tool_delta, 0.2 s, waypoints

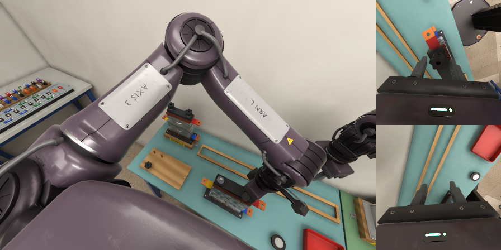R 448 514 205, 0 100 0, 2 0 -100, 52. L 223 539 133, 0 100 0, -87 0 -49, 52. Base. Camera 779, 0 77 64, 100 0 0

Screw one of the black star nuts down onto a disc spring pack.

R500501500 L500500500500500446500 B500500500
